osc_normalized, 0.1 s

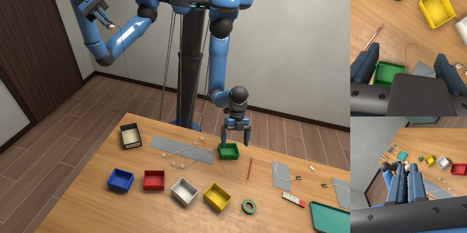R 534 -111 653, 33 87 -36, 71 -48 -51, 8. L 506 457 222, 39 23 -89, 48 -88 -1, 94. Camera 1126 418 909, -67 -28 -69, -41 91 3

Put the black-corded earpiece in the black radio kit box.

[-0.014, 0.002, -0.023, -0.012, -0.033, 0.021, 0.90, 0.000, 0.000, 0.000, 0.000, 0.000, 0.000, -1.00]
